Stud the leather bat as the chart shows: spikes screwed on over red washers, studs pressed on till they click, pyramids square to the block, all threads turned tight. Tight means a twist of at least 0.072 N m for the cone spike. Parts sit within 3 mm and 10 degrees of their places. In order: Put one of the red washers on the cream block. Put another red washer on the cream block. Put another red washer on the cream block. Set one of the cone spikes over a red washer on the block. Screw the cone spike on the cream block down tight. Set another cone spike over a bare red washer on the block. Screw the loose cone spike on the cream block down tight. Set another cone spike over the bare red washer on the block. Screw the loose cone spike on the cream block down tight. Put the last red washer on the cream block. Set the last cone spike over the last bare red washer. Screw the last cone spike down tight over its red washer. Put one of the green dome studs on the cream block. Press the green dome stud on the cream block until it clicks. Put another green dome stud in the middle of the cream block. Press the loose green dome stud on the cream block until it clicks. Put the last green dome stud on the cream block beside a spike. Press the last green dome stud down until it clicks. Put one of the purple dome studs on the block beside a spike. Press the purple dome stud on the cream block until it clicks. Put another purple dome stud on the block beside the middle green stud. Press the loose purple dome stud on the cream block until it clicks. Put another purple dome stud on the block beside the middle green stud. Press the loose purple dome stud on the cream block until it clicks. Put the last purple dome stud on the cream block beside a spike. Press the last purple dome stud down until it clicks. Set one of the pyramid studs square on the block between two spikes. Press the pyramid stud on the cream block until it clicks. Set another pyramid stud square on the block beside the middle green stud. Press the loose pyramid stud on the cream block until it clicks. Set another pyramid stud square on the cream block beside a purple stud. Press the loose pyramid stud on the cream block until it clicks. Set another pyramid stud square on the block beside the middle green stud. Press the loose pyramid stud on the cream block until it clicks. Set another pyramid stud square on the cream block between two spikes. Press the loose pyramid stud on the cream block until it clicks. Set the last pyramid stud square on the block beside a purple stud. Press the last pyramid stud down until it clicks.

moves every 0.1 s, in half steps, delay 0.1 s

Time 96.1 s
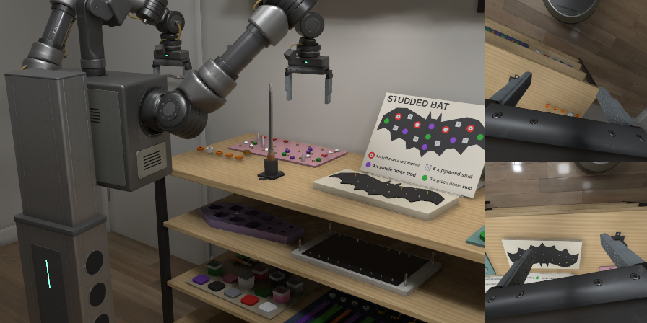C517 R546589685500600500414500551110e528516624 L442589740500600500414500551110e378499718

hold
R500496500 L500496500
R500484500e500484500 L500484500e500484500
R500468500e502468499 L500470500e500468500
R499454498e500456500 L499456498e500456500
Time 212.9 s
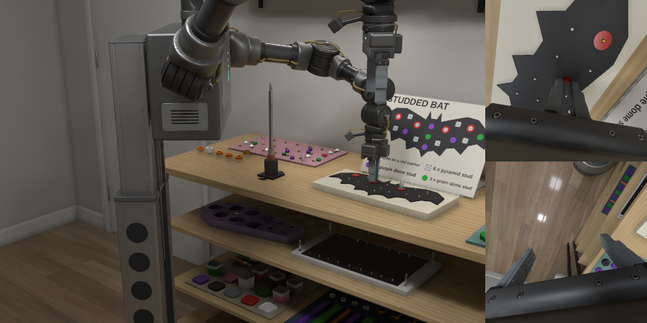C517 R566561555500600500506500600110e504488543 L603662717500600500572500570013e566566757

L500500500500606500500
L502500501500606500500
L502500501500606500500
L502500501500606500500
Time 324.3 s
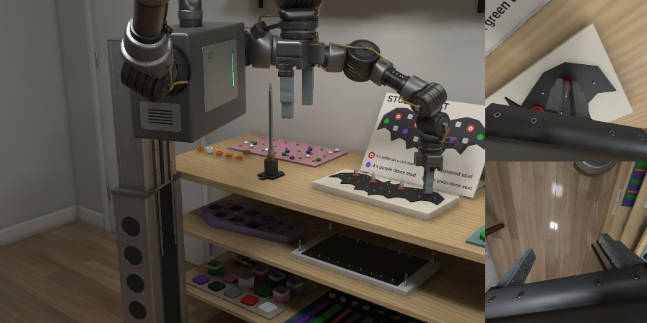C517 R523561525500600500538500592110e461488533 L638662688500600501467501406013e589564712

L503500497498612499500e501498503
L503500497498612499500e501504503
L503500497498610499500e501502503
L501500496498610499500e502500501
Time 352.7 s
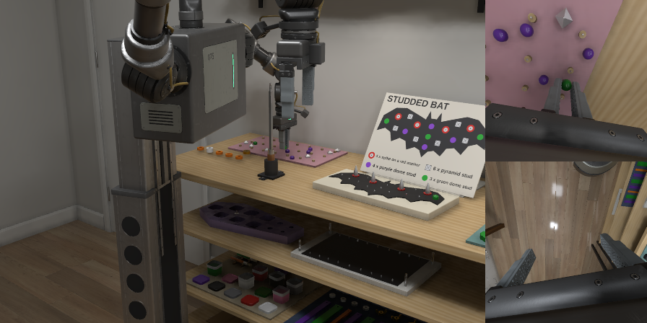C517 R524561525500600500538500592110e461488534 L538655815500600500439500421017e488551814

L531434448e506482500
L545462423e538494502
L555486410e561506503
L559498405e575514501
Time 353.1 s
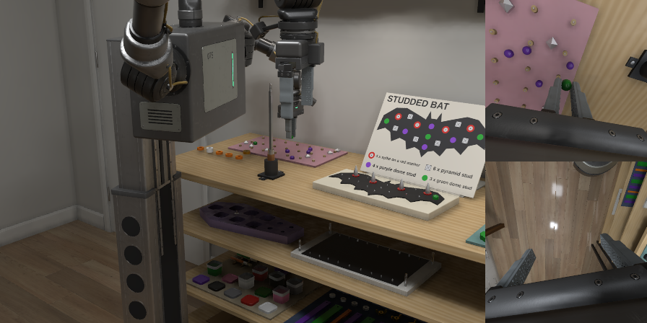C517 R523561524500600500538500592110e461488533 L546648801500600500439500421017e495550814

L558500407e581516497
L556500406e592516489
L557500404e598516485
L557500404
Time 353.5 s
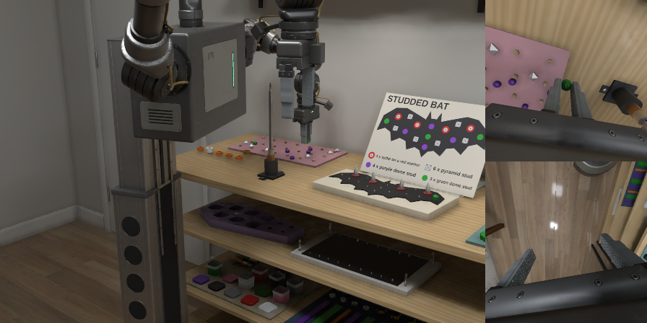C517 R523561525500600500538500592110e461488533 L558648781500600500439500421017e514553813

L557500404
L557500404
L556500406
L556500406
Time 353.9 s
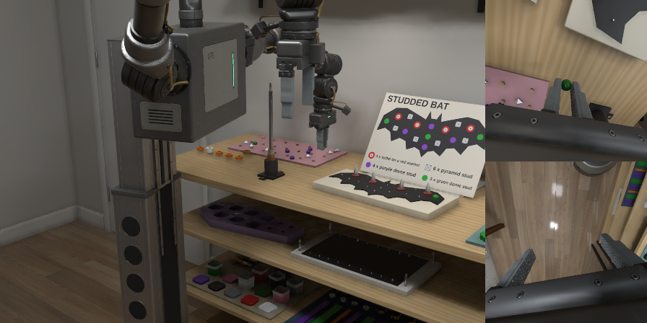C517 R524561525500600500538500592110e461488533 L572648759499600500439500421017e536556805

L554500405
L554500405
L556500406e590508430
L557500404e589500421
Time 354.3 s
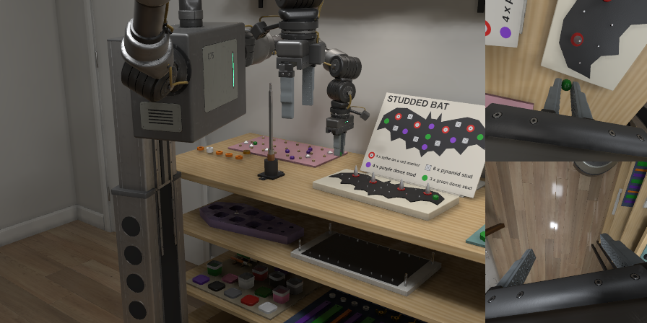C517 R524561525500600500538500592110e461488533 L584648738499600500439499421017e557559791

L557498404e582494418
L556498406e574484415
L556498406e571480407
L556500406e563484405
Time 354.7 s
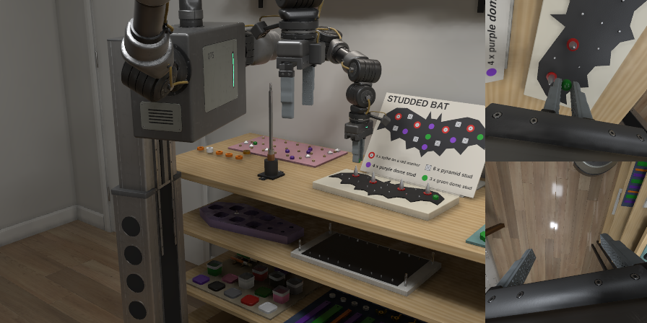C517 R524561525500600500538500592110e461488533 L594648721499600500439500421017e574557772

L555502410e553500409
L547514419e541512417
L535526439e527518436
L523532464e517516457
